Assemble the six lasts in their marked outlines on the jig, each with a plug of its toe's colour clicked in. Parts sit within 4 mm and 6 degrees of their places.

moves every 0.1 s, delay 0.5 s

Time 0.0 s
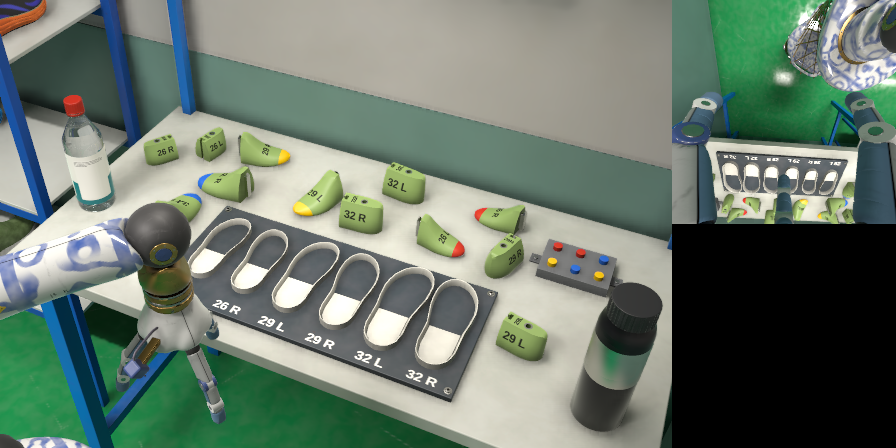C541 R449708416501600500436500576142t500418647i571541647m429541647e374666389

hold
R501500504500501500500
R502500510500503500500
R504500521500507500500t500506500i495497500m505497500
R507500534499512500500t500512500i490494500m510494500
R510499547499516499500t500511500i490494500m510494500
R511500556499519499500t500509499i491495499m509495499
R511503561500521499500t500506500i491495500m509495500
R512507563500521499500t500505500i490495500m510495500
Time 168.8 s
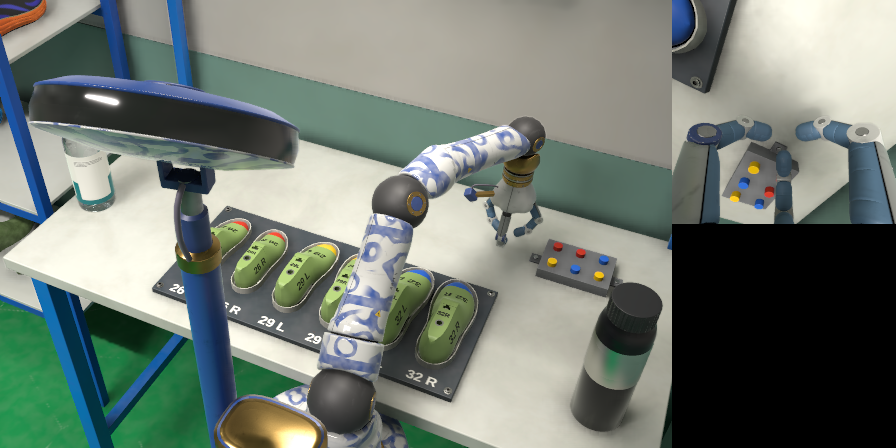C541 R592771556500600500543500590030t500477633i520511633m480511632e527707505

hold
hold
hold
R499505500 B500499500
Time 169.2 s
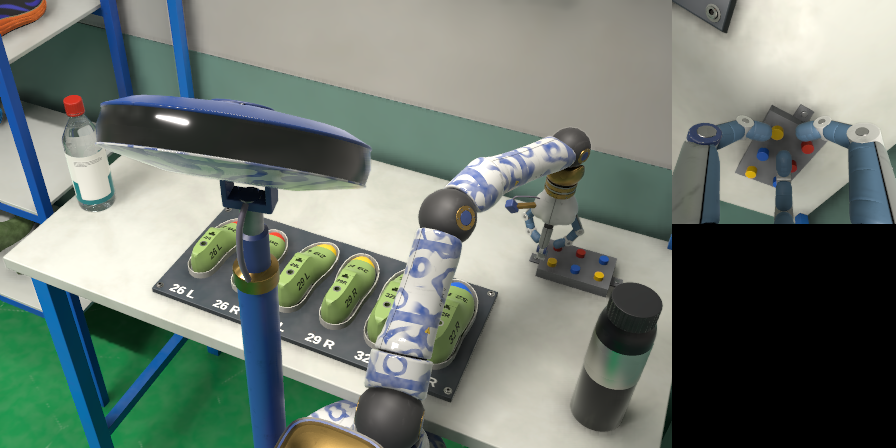C541 R609771548500600500543500590030t500477633i520511633m480511632e545707496

R500511500
R499515500
R499515501
R499512500
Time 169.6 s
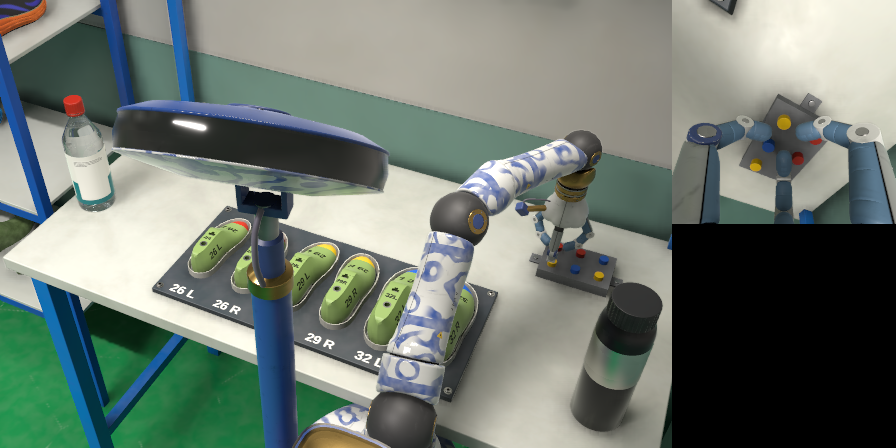C541 R612771547500600500543500590030t500477633i520511633m480511632e550707494

R500508500
hold
R499501500
hold
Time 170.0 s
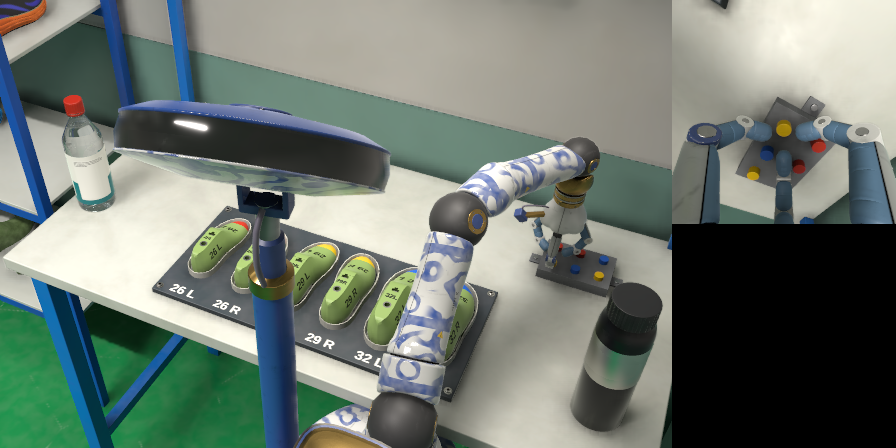C541 R612776547500600500543500590030t500477633i520511633m480511632e550708495

hold
hold
R501502500500499500500
R501504499
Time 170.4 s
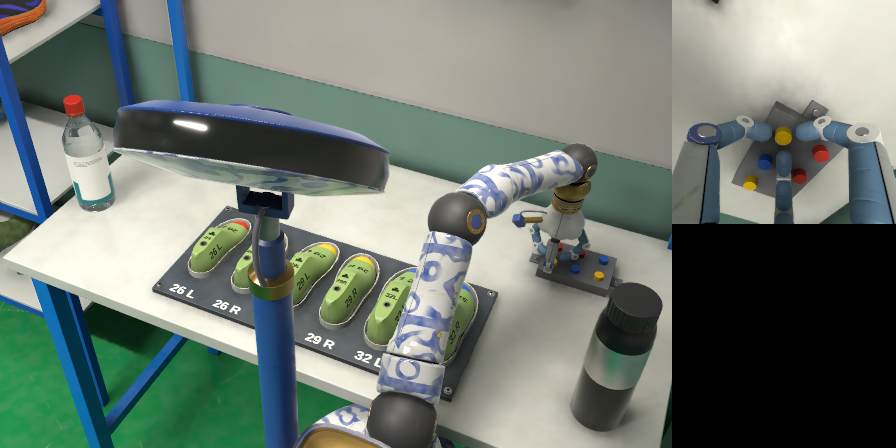C541 R612779547500600500543500590030t500477633i520511633m480511632e550708495

R501506499
R500506500
R500505500
R500504500
R500500500i500501500
hold
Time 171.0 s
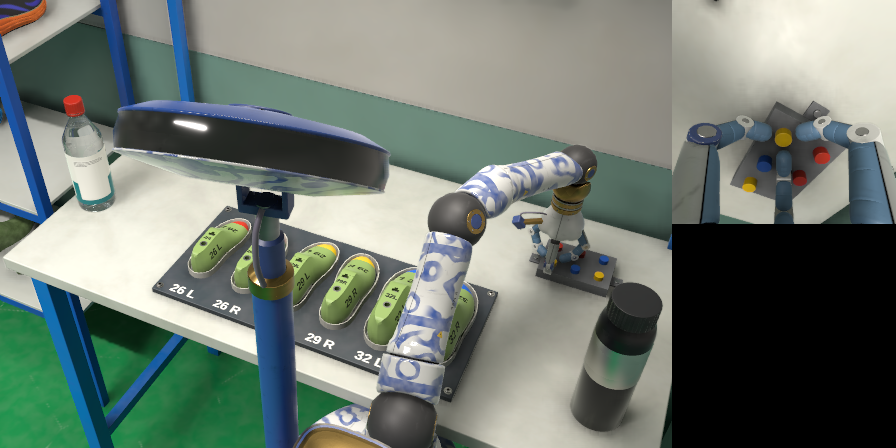C541 R612779546500600500542500591030t500477633i520511633m480511632e550708495

hold
hold
hold
hold
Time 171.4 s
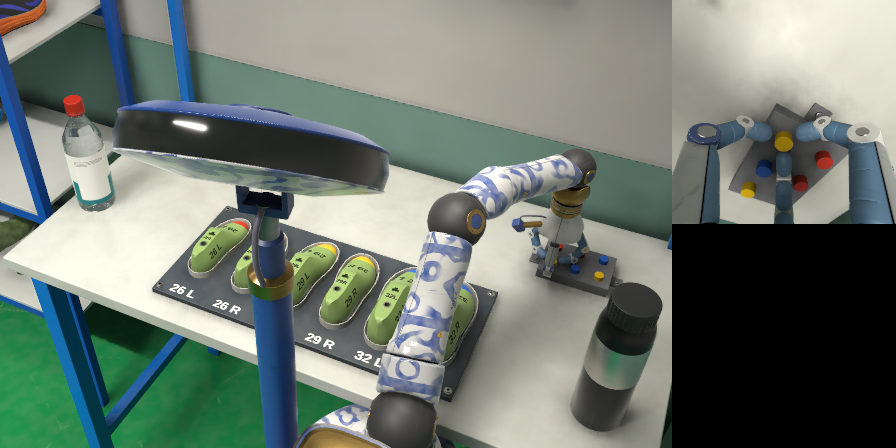C541 R612781546500600500542500591030t500477633i520511632m480511632e550709496

R500499500
R500498500501500500500t500503500i498499500m502499500
Rt500505500i496497500m504498500
hold
Rt500504500i496497500m504498500
Rt500503500i496498500m504498500
Rt500504500i496498500m504498500
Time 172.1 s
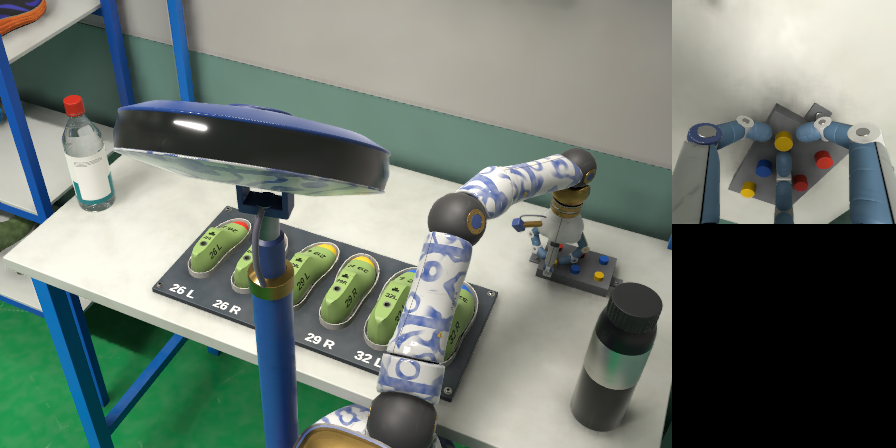C541 R612781547500600500542500591030t500477633i520512632m480511632e550709496

Rt500504500i496498500m504498500
Rt500500499i498499499m501499499
Rt500502497i495497496m505497496
Rt500505495i492495493m508495493
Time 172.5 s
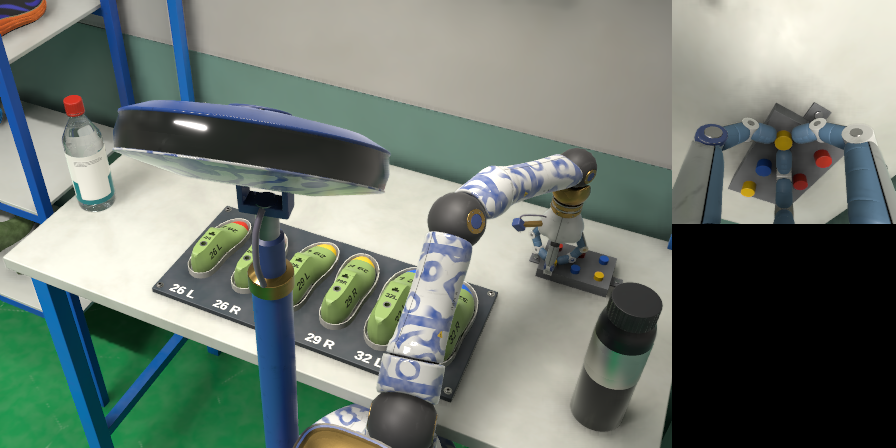C541 R612781547500600501542499591019t500483633i515509632m484509632e550708495

hold
Rt500505497
Ri493496496m507496496
hold
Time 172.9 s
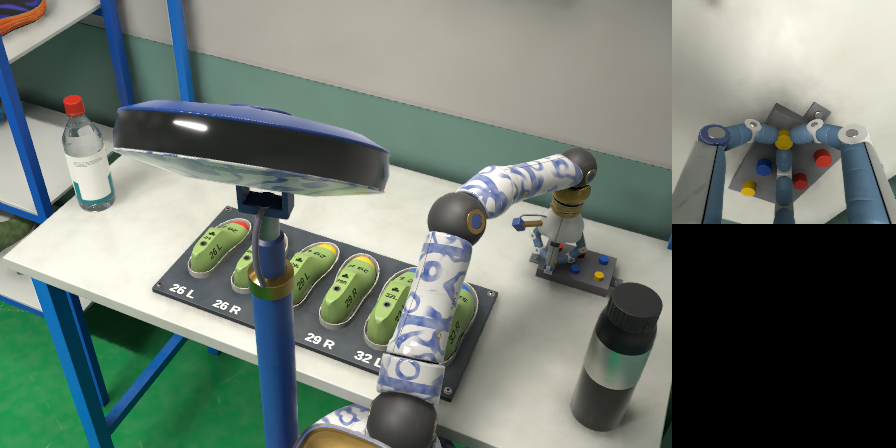C541 R612780547500600501542499591016t500484633i513508633m486508633e550708495

hold
R500493500
R499484499
R497471498
R492460497
R480456494
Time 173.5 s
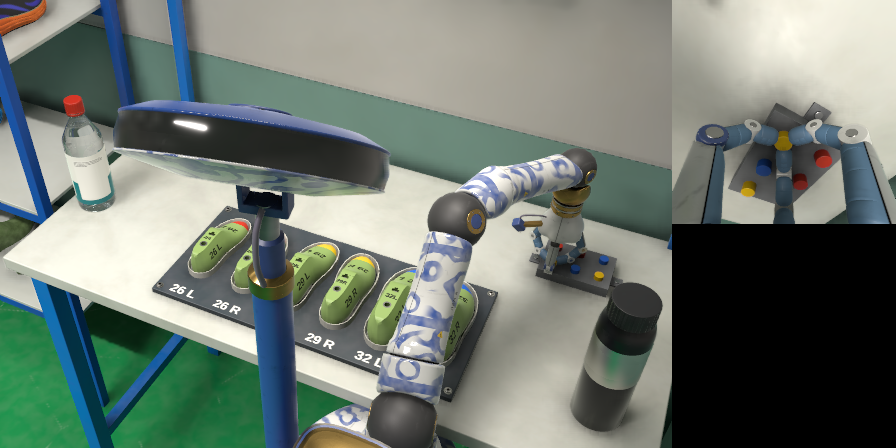C541 R612781547500600501542499591014t500485631i513507631m487508631e550708495

R466458491
R452468486499501500500
R444480483e457469473
R439491482
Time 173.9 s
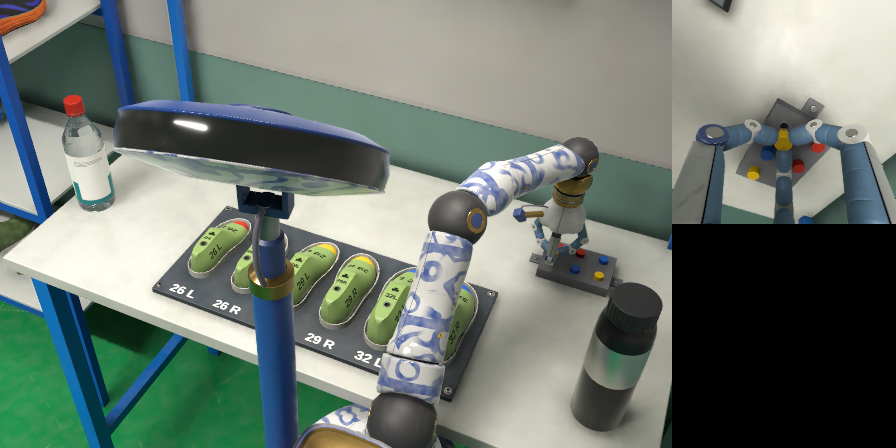C541 R612774546500600501542499591014t500485631i513507631m487508631e549706494

R438497482
R438500482
R438501482
R437501482
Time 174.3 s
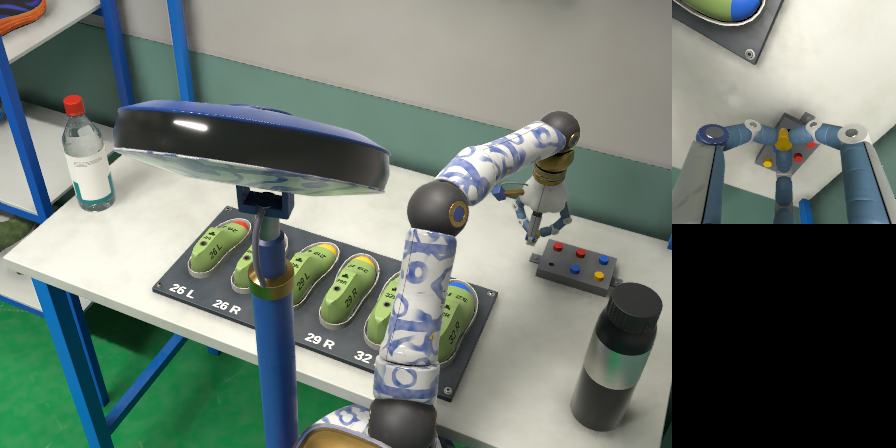C541 R596757542501600501542499591014t500485631i513507631m487508631e540695486

R437500482
R438500482
R438500482
R438501482
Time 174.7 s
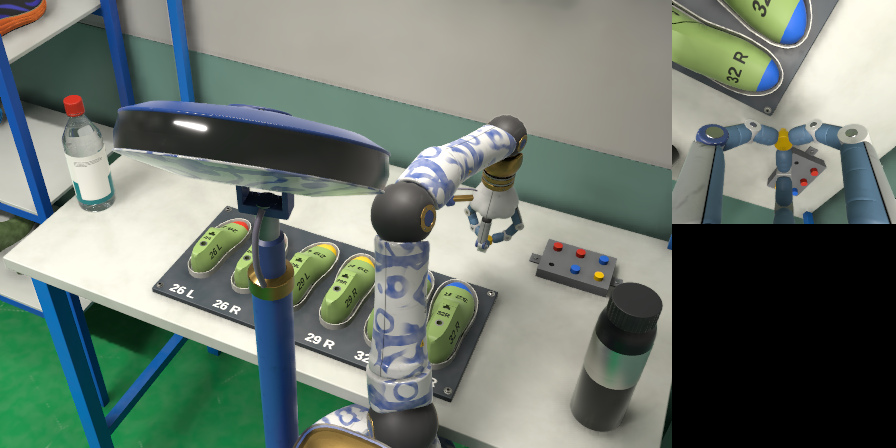C541 R570755534501600501543499590014t500485631i513507631m487508631e524684470

R438500482499500500500i492497495m507495495
R438500482
R439500483
R445500484
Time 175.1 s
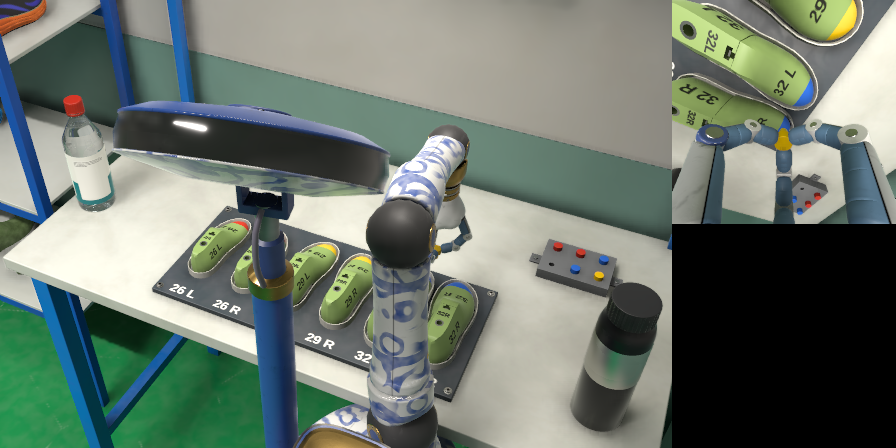C541 R544755527501600501543499590014t500485631i513507631m487508631e522677451

R453500487
R466500491
R479500494
R491500497
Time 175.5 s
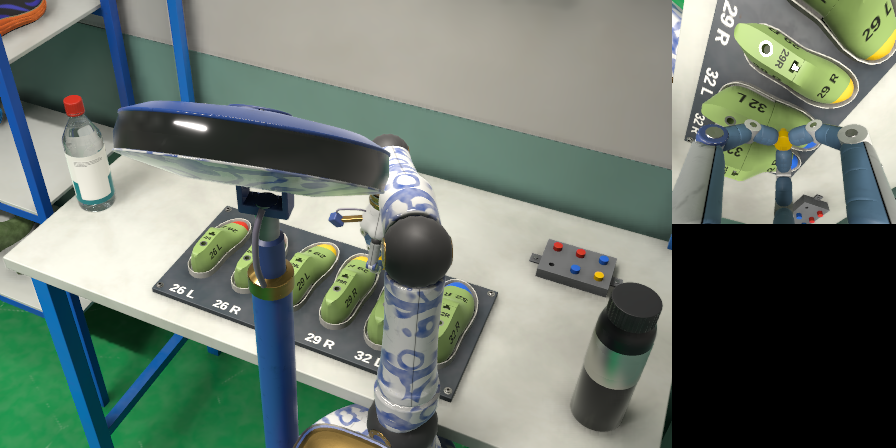C541 R518755519501600501543499590014t500485631i512507631m487507631e526675440

R497500499
hold
hold
R500510500
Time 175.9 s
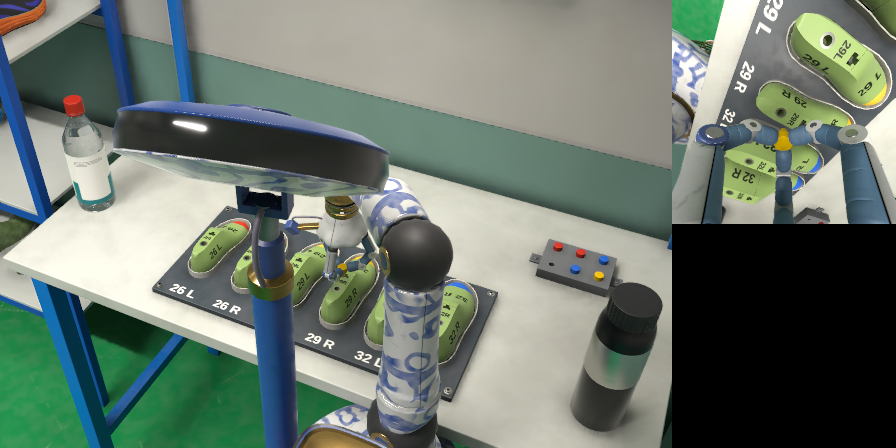C541 R501755514501600500543499590014t500485631i512507631m487507631e526675438

R500519499
R500518499
R500511500
R500509500
R500508500
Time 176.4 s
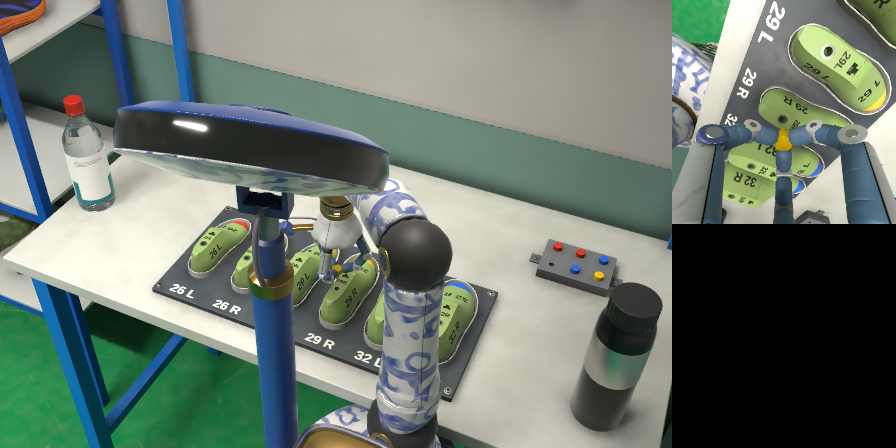C541 R499755513500600500543500590014t500485631i512507631m487507631e526675438

R501508500
R500507500
R500506500
R500504500
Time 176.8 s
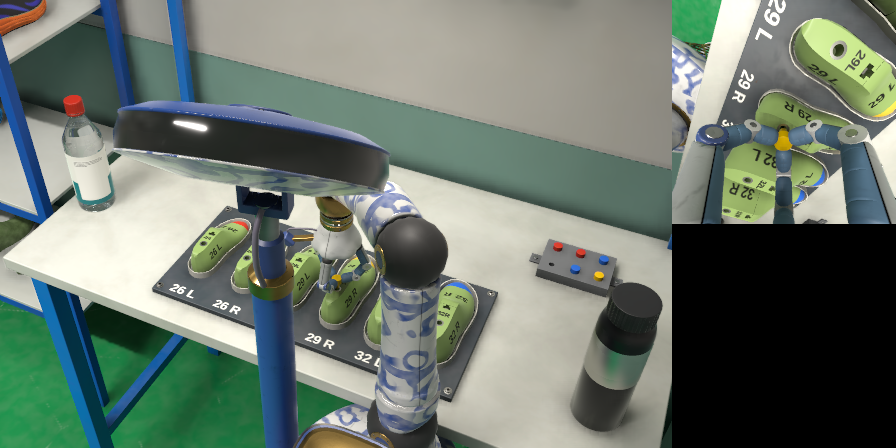C541 R499761513500600500543500590014t500485631i512507631m487507631e524675440

hold
hold
R500503500t500509495i488493491m513493491
Rt500514492i482490485m519490485
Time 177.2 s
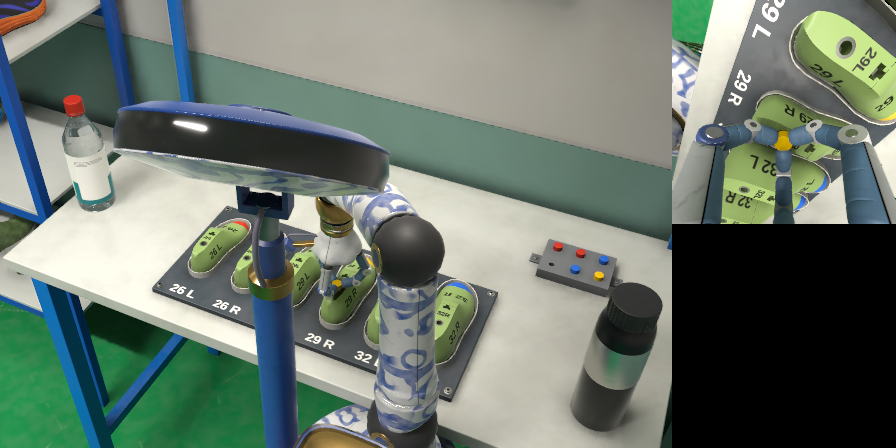C541 R499765513500600500543500590014t500485631i512507631m486507631e523675440

R500504500m519489484
R500505500t500514491
Ri481489484m520489484
hold
hold
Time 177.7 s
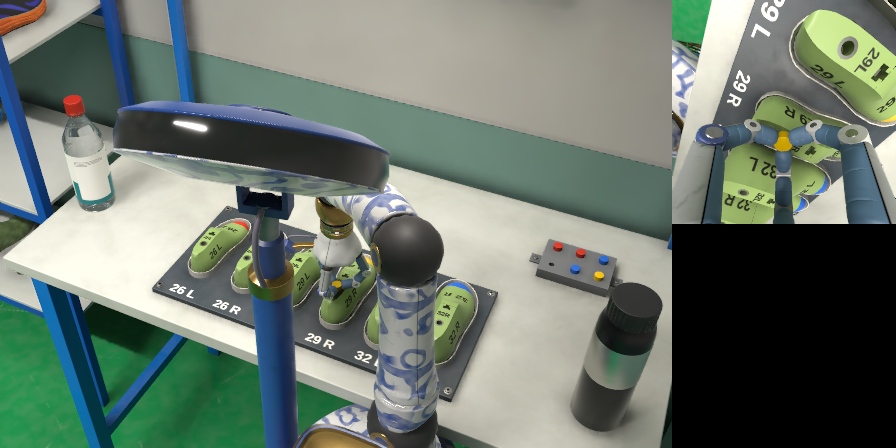C541 R499766513500600500543500590014t500485631i512507631m486507631e523675441

R500501500t500507496i490494493m511494493
R500498500t500501500i499500500m501500500
R500498500t500499500i501500500m499500500
R500498500t500498500i501501500m499501500
Rt500497499i502501499m498501499
Rt500497499m498501499
Ri502501500
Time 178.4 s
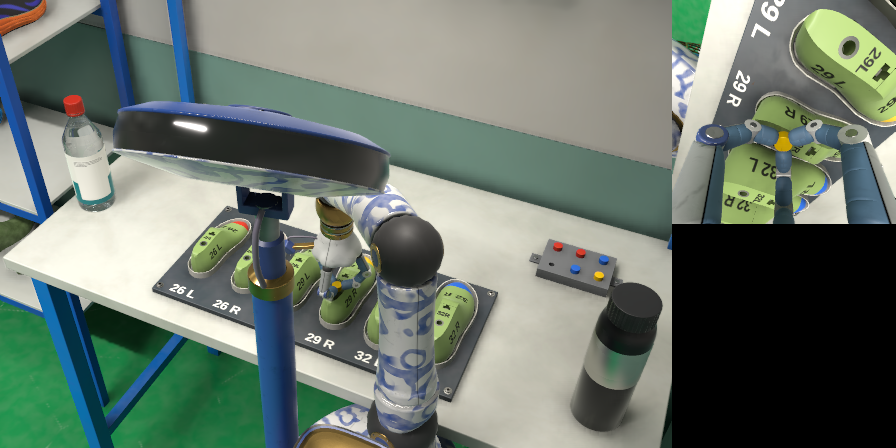C541 R499766513500600500543500590014t500485631i512507631m486507631e523675441

Rt500499501i502501501m499501501
R501500500t500499501i503502501m499501501
R503500500t500499501
Ri502501501m499501501
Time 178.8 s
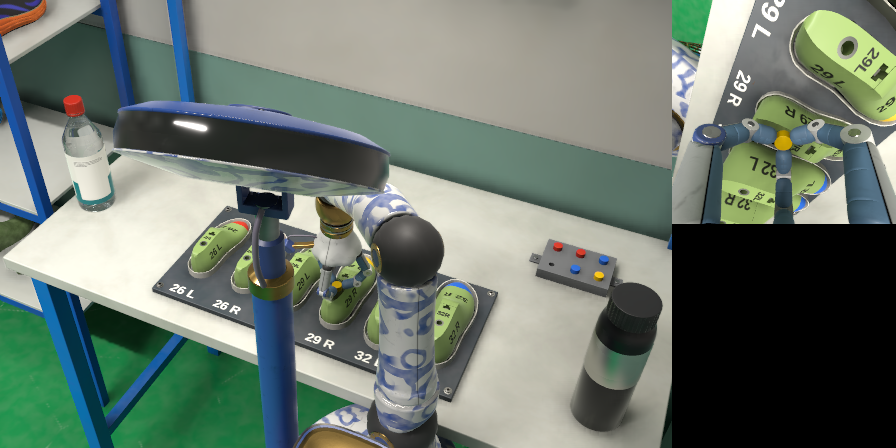C541 R499766513500600500543500590018t500482632i514508631m485508632e523675440

hold
hold
Rt500503500i498499500m502499500
Rt500505500i496498500m504498500
hold
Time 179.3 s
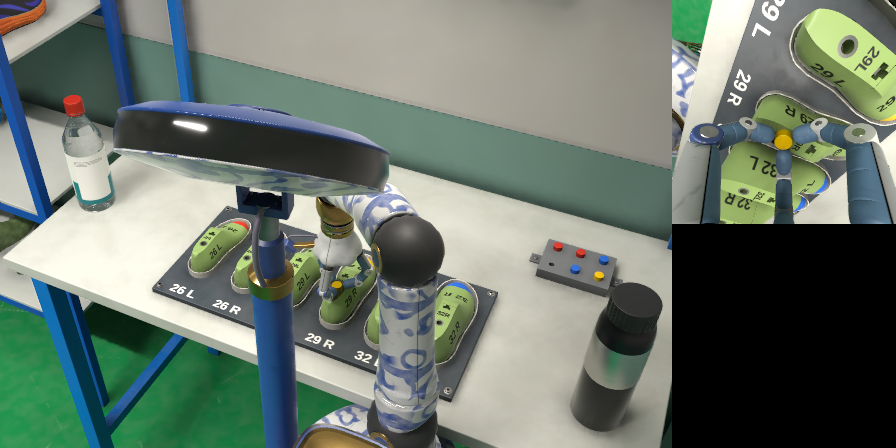C541 R500766513500600500543500590024t500480632i517510632m483510632e523675440

Rt500501500i496498500m504498500
Ri499499499m501499499
Rt500502498i496497497m503498497
Rt500502499i498498498m502499498
Rt500501500i499500500m501500500
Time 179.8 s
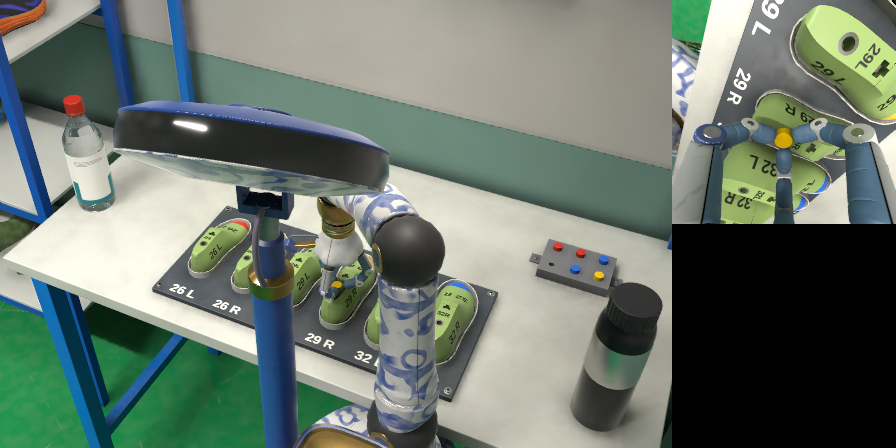C541 R500766513500600500543500590020t500483632i516509632m485509632e523675440

Rt500499501i501501501m499501502
Rt500498500i502501500m498501501
Rt500497500i502501500m497502500
Rt500497500i503501500m497502500
Ri502501500m496502500
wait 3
R502493501
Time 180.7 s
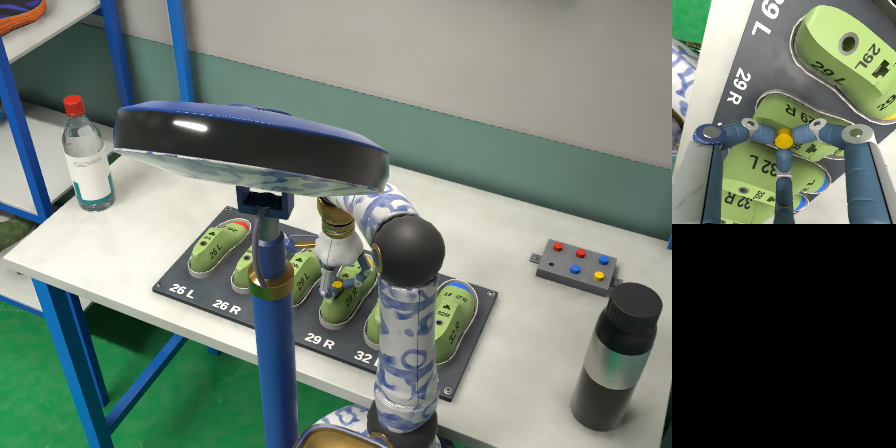C541 R500766513500600500543500590020t500481632i516509632m486509632e523675440

R506488502t500497500i502501500m498501500
R516487503
R528490505t500498500
R542495509
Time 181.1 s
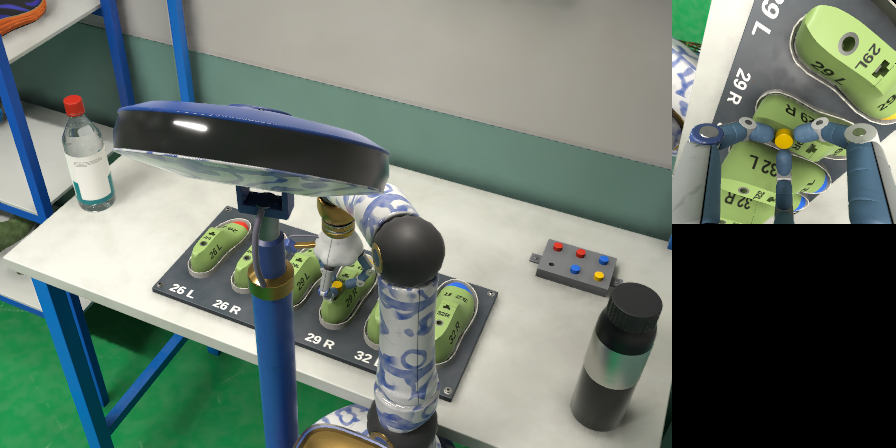C541 R500766513500600500543500590025t500480632i518510632m482510632e523675440

R552498512
R558500513
R560500513
R561500513500499500500
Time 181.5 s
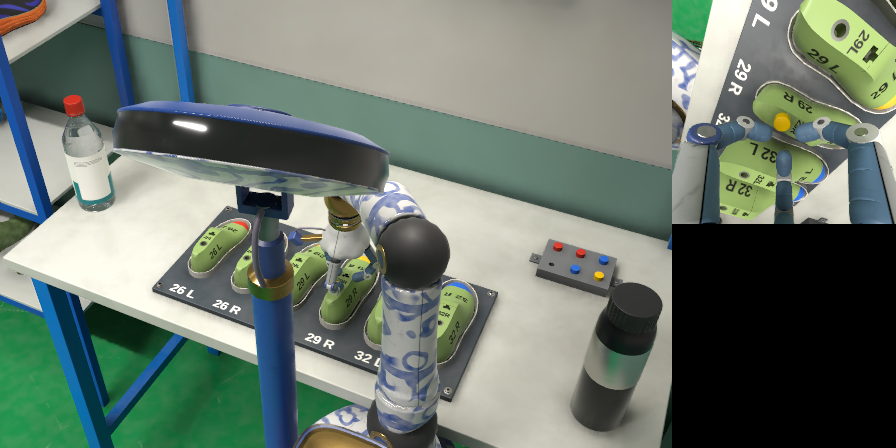C541 R504761514500600500543500590029t500477632i519511632m480511632e525675439

R562500514e487504526
R562500514
R560500514
R561500514
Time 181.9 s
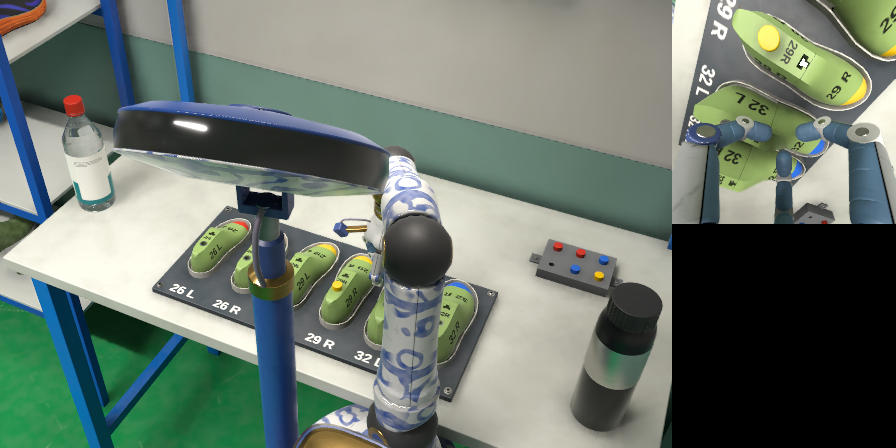C541 R526761519500600500543500590030t500477632i520511632m480512632e526675440

R562500514
R562500514
R562500514
R561500514
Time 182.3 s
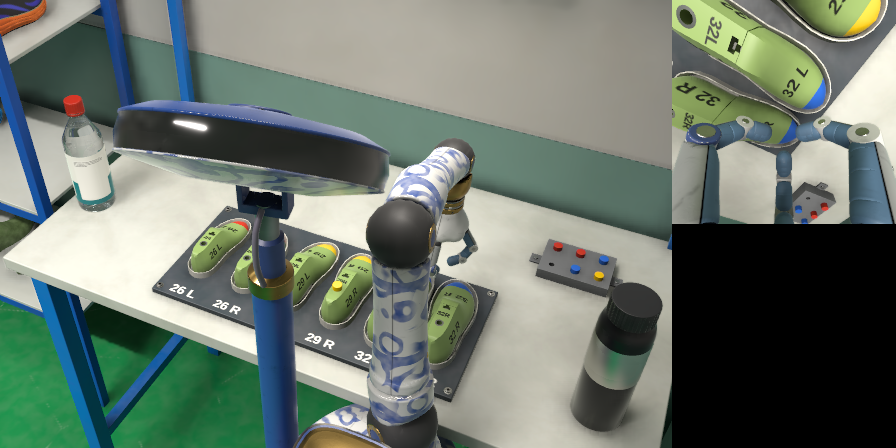C541 R552760525499600500542501591030t500477632i520511632m480512632e522677451

R561500514
R561503514
R560507514
R555515513
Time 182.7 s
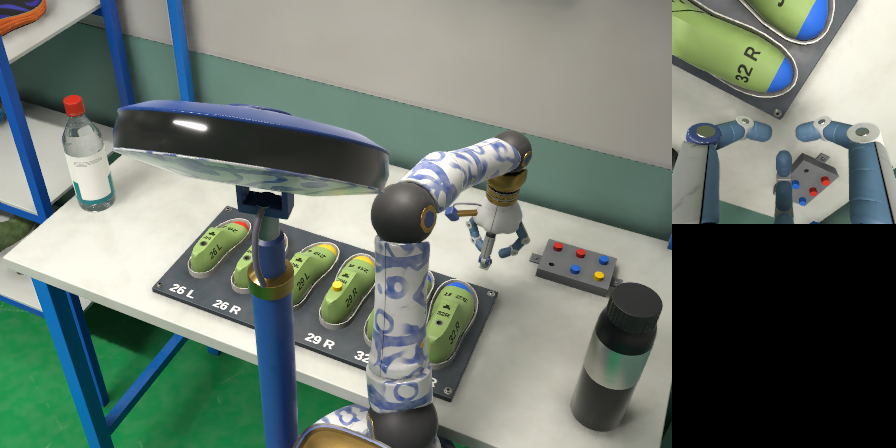C541 R575760530500600499542501591030t500477632i520511632m480512632e524683469

R546522511e538534519
R532522509
R519516506
R508508503
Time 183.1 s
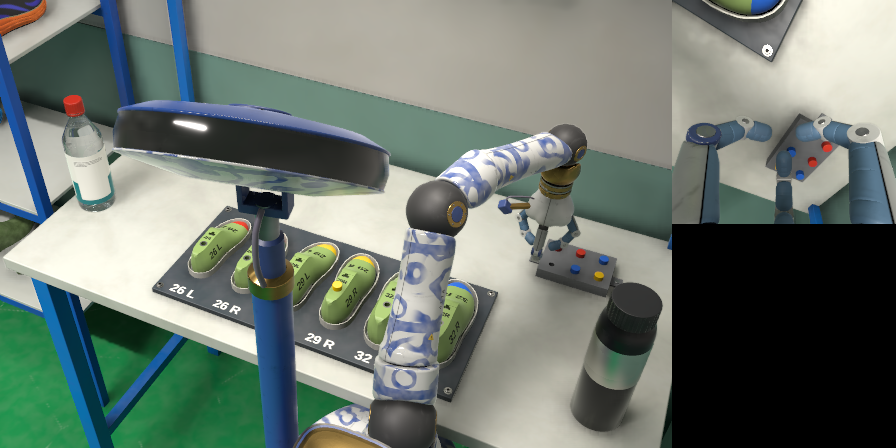C541 R604761537500600499542501591030t500477632i520511632m480512632e539694484

R502503501
hold
hold
hold
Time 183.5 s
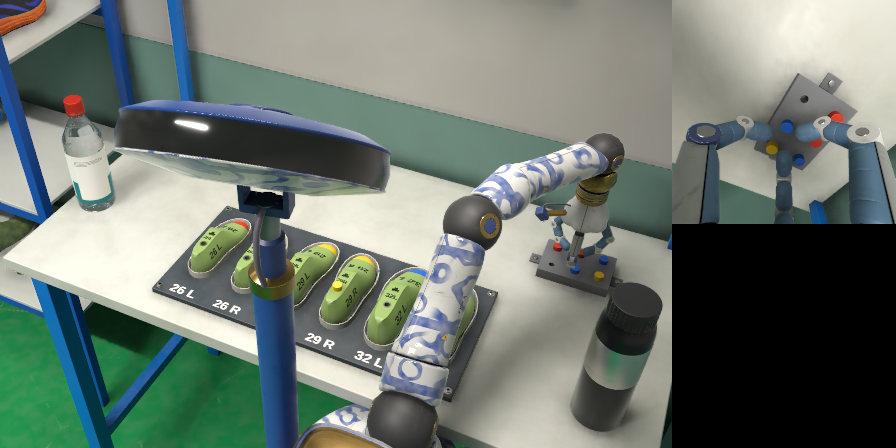C541 R621769540500600499542501591030t500477632i520511632m480512632e555708492

hold
R501504501
R502509501500501500500
R502514501
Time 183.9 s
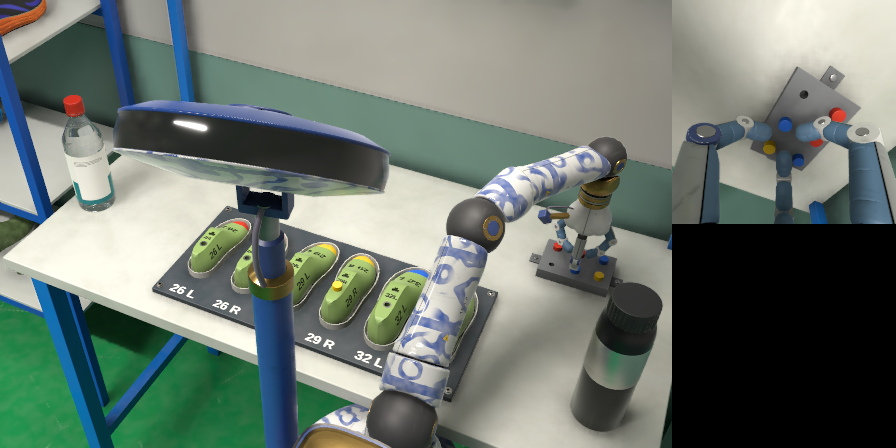C541 R623771541500600500542500591030t500477632i520511632m480512632e557709493

R502516501
R501515501
R500513500
R499509500
R500506500
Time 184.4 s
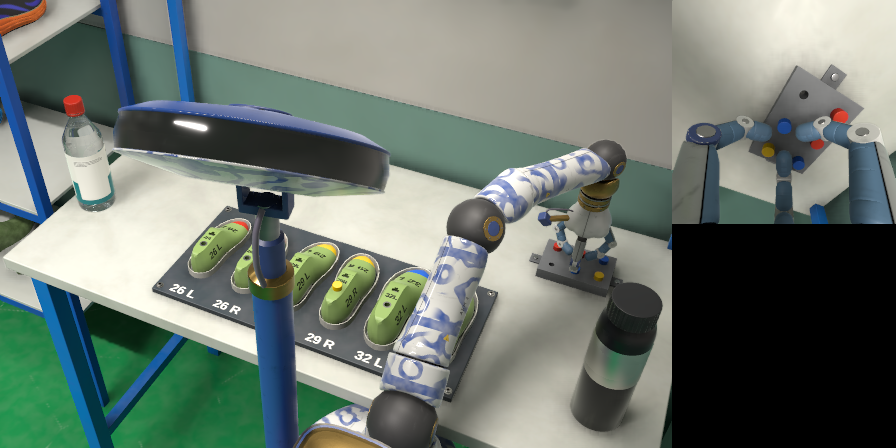C541 R623773541500600500543500591030t500477632i520511632m480512632e557710493

hold
hold
Rt500503500i498499500m502499500
Rt500506500i496498500m504498500
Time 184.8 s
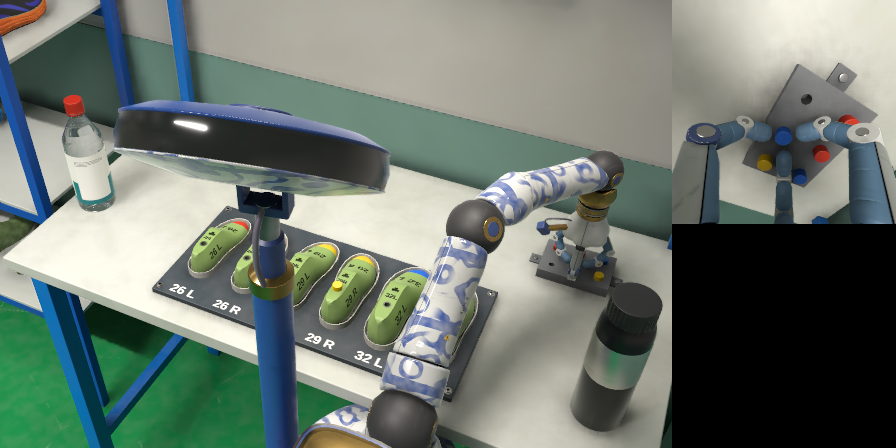C541 R624779542500600500543500590030t500477632i520511632m480512632e557711494

R500500500
Rt500504500i496498500m504498500
Rt500503500i496497500m504498500
Rt500503500i496497500m504498500
Rt500501500i496497500m504497500
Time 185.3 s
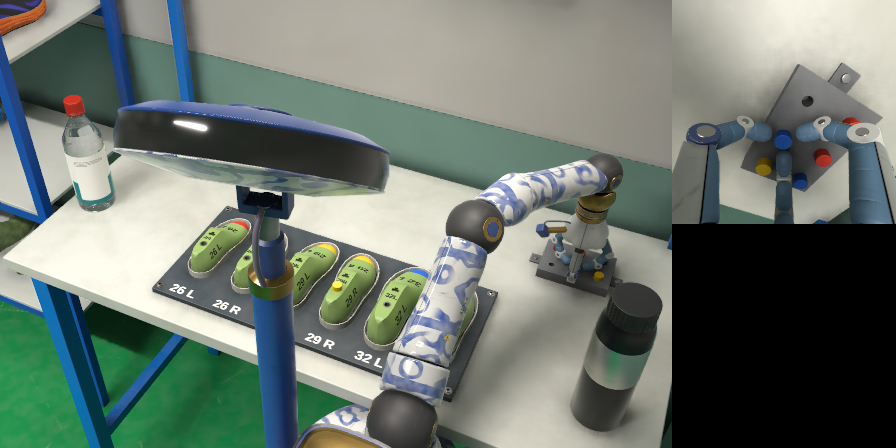C541 R624780542500600500543500590030t500477632i520511632m480512632e557712495

Rt500500499i498499499m501499499
Rt500503497i495498496m504497496
Rt500506496i492496494m508496494
Ri492496494
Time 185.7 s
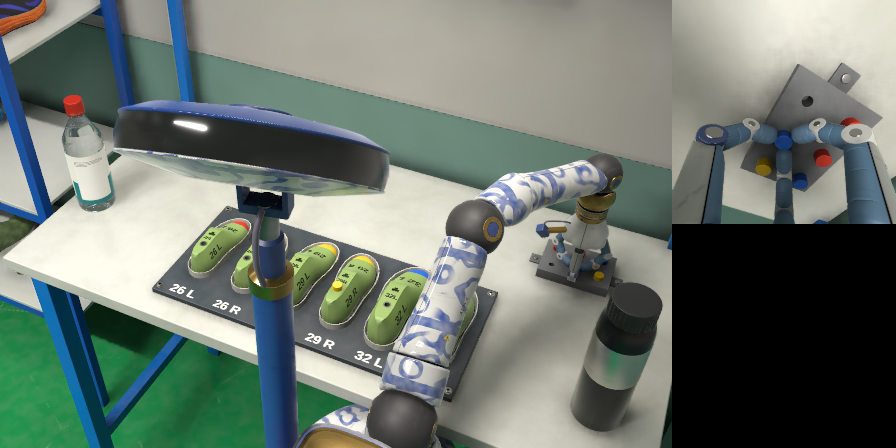C541 R624780542500600500543500590018t500483632i515509633m485509632e557712495

Rm508496495
hold
hold
R500493500
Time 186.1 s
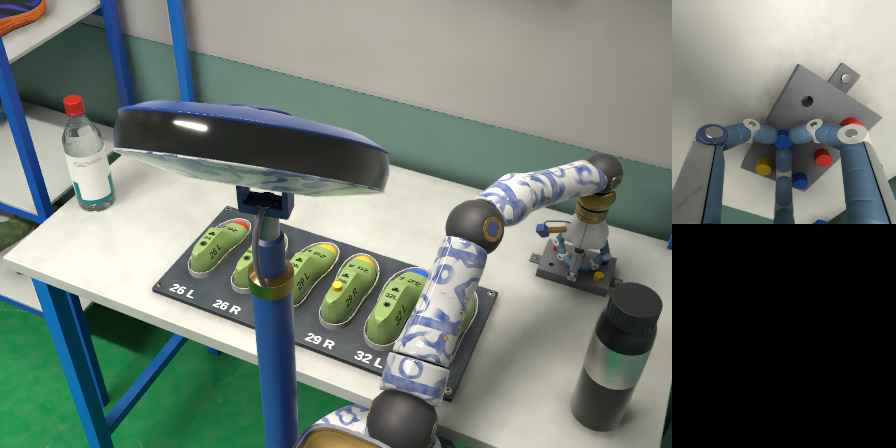C541 R624780542500600500543500590016t500484632i513507633m486508632e557712495

R499484499
R497470497
R491459494
R481453488
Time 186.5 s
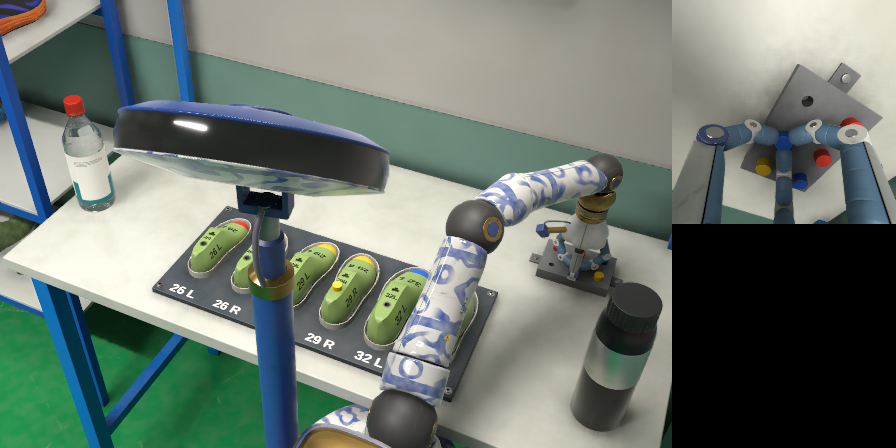C541 R624780542500600500543500590014t500485631i513507632m487508632e557712495

R469455480e470467482
R458464472e457460475
R449477466500500501500
R445489463
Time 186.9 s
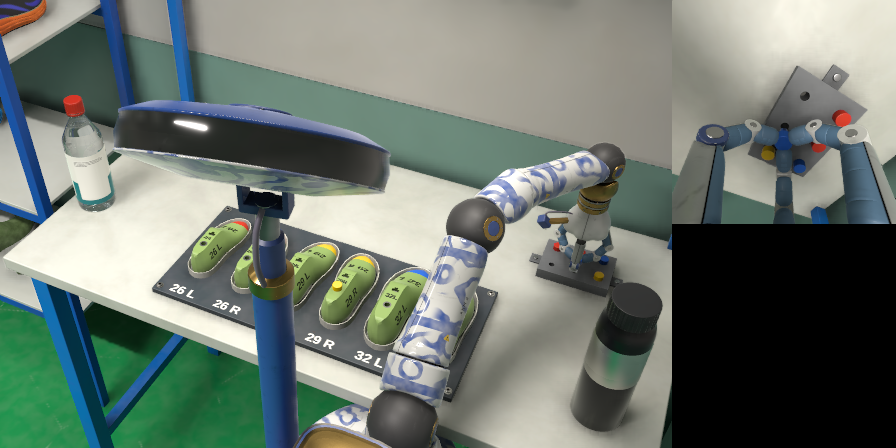C541 R623772541500600500543500590014t500485631i513507632m487508632e557710493

R444497463
R445500463
R444501463
R444501462
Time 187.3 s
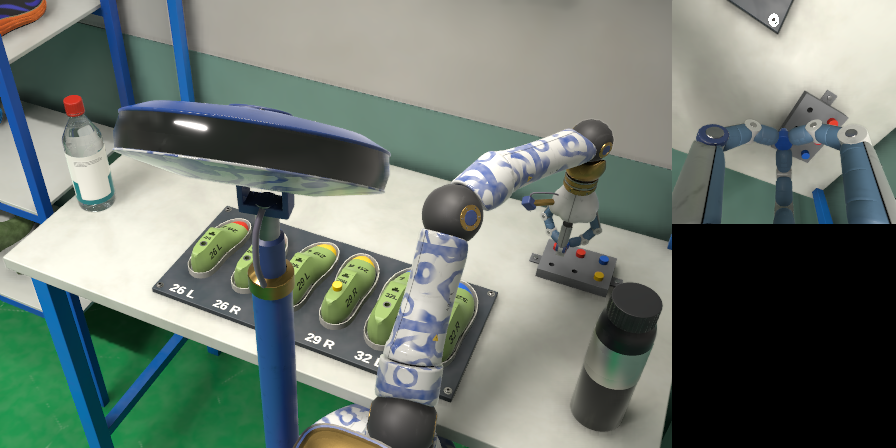C541 R611756534501600500543499591014t500485631i513507632m487508632e545696485

R445501463
R445501463
R446500464
R451500467
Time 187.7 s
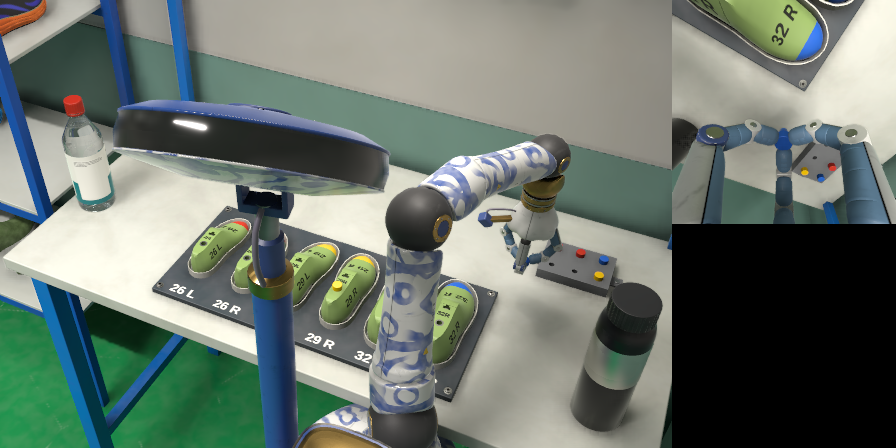C541 R589753519501600501543499590014t500485631i513507632m487508632e529680463

R458500472e515510461
R470500480e510508476
R481500487e506504487
R490500494e502501495
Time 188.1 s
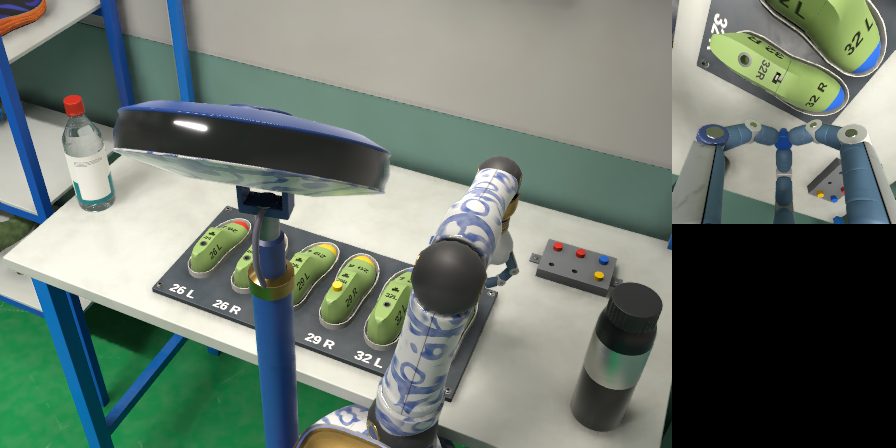C541 R563754501500600501543498591014t500485631i513507632m487508632e536675428

hold
hold
hold
R501510500
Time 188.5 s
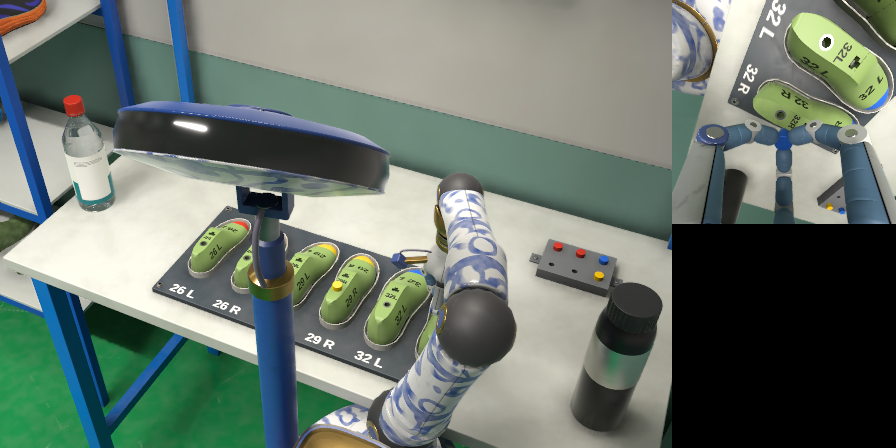C541 R548753491500600501543499590014t500485631i513507632m487508632e542679410

R502519501
R502517501
R501510501
R500508500
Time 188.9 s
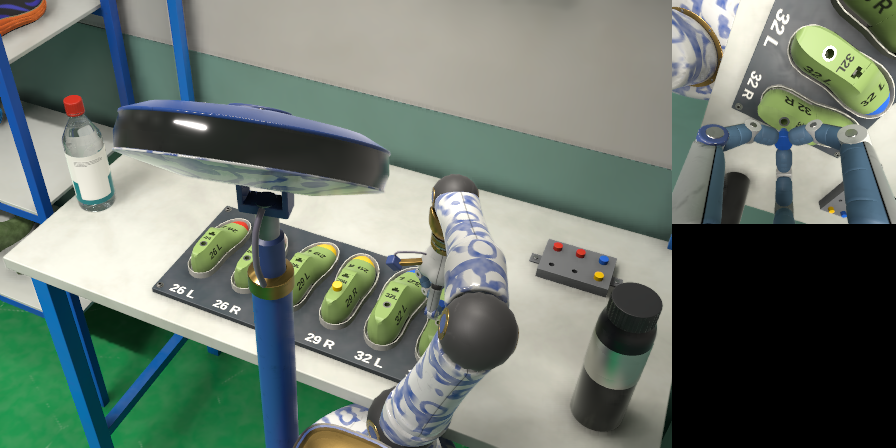C541 R546753490500600501543500590014t500485631i513507632m487508632e543679409

R500508500
R500508500
R500508500
hold
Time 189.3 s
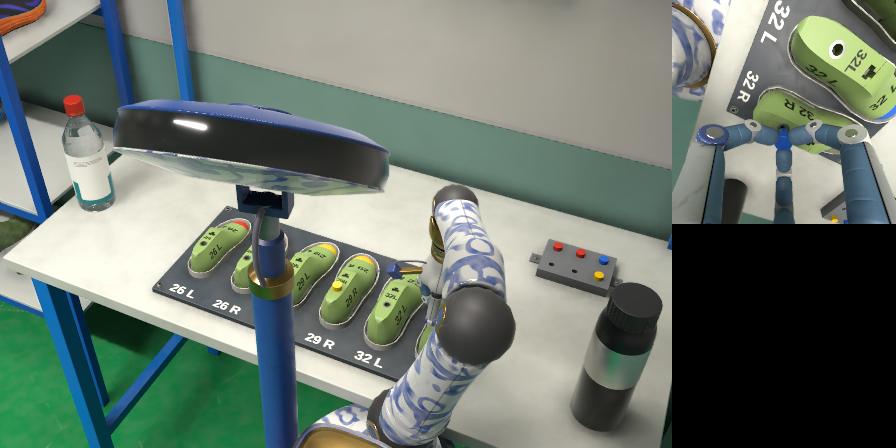C541 R546759490499600500543500590014t500485631i513507632m487508632e542679410

hold
hold
R500501500t500506496i491494493m509494493
R500503500500500499500t500511493i484491487m516490487
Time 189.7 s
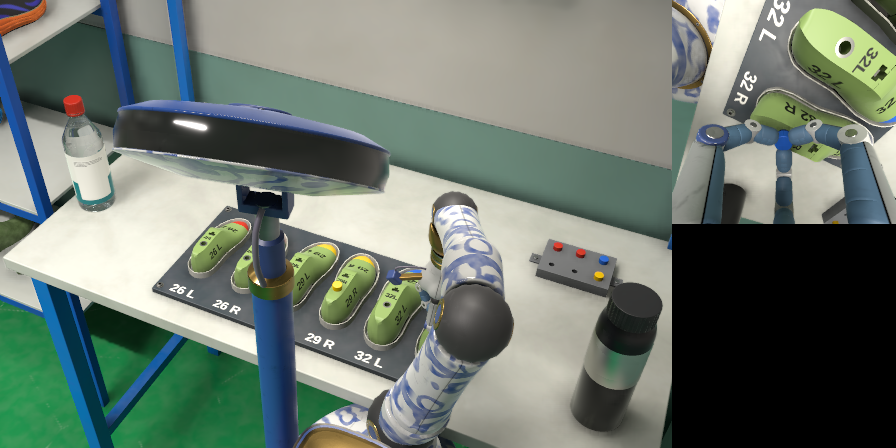C541 R546763490499600500543500590014t500485631i513507632m487508632e542678411

R500505500t500514491i481489484m519488484
R500506500
hold
R500505500
hold
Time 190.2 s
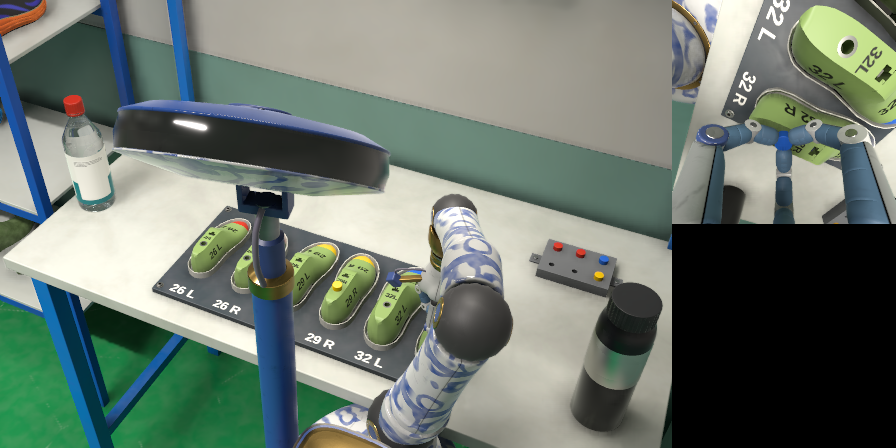C541 R546764490500600501543500590014t500485631i513507631m487508631e541678412

hold
R500501500t500507496i490494493m510493493
R500498500t500500501i499500500m501500500
R500498500t500499500i501500500m499500500
Rt500498500i501501500m499501500
Rt500498499i502501499m498501499
Rt500497499i502501499m498501499
hold
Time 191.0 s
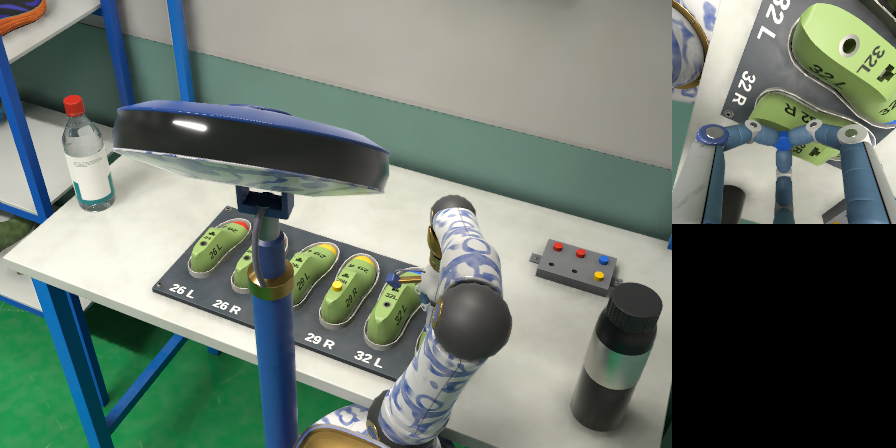C541 R546764490500600501543499590014t500485631i512507631m487508631e541678412

R500498500t500498500i503502500m499501500
R501493500t500499501i502502501m499501501
R503488501t500497501i504503501m497502501
R511488506t500497501i503502501m497502501
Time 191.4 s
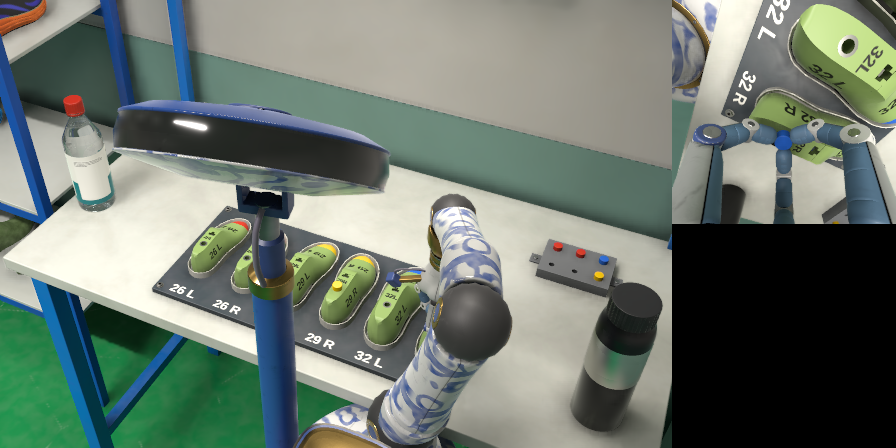C541 R546764490500600500543499590018t500483632i514508632m485509632e541678412

R521491511e500498512
R534495519
R546498524500500500500
R552500528
